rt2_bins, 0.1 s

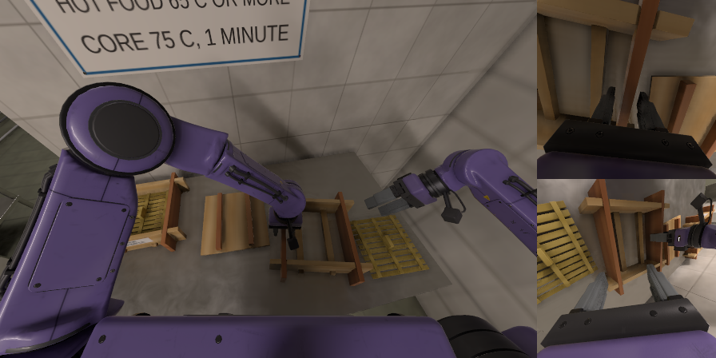R 382 -314 1040, -1 61 -79, -3 79 61, 69. L 363 -50 908, 0 -1 -100, 4 100 -1, 40. Base. Head 0 52. Camera 126 -1 1494, 62 0 -78, 0 -100 0

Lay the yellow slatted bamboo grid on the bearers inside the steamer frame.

0 124 119 119 114 127 130 95 128 128 143 128 128 128 147 128 128 128 128 128
